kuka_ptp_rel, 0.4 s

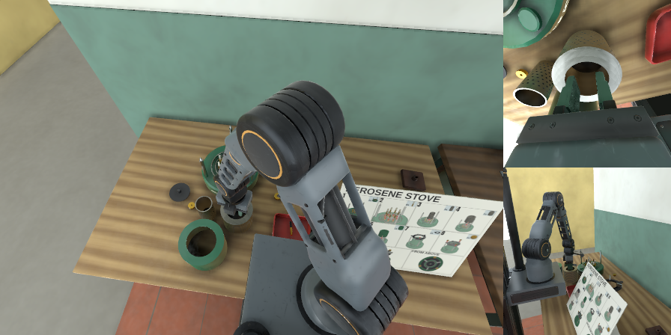R joints -51 35 127 -1 19 62, 277 272 113, 0 -1 -100, -18 -98 1, 29. Torso joints 587. Base. Head 9 58. Camera 8 178 820, 52 8 -85, 16 -99 0

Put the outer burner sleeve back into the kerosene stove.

PTP_REL {A1 -0.04, A2 3.08, A3 -0.95, A4 -0.12, A5 -2.04, A6 0.17}
GRIP(46.1)
